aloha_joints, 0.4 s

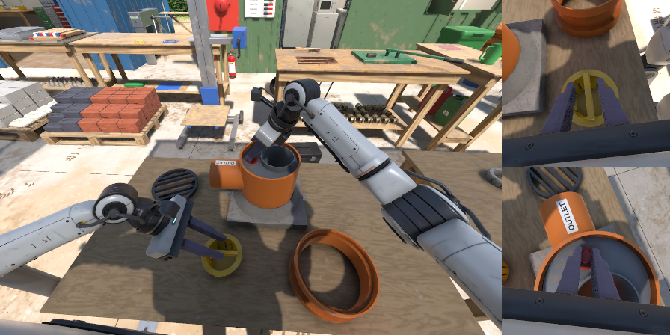R joints 65 2 -49 67 -122 85 -17, 592 73 219, 20 43 -88, 91 -41 0, 16. L joints 13 61 -34 129 -100 61 -40, 326 123 124, 7 -64 -76, -99 -10 -1, 36. Torso joints 401. Base. Camera 150 12 612, 70 10 -71, 14 -99 0
[0.223, 1.068, -0.598, 2.256, -1.739, 1.062, -0.693, 0.28, 1.141, 0.037, -0.860, 1.166, -2.137, 1.476, -0.303, 0.13, 0.401, 0.000, 0.000, 0.000]

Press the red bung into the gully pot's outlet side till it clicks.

[0.191, 1.038, -0.630, 2.202, -1.776, 1.027, -0.732, 0.28, 1.142, 0.037, -0.860, 1.166, -2.137, 1.476, -0.303, 0.24, 0.401, 0.000, 0.000, 0.000]
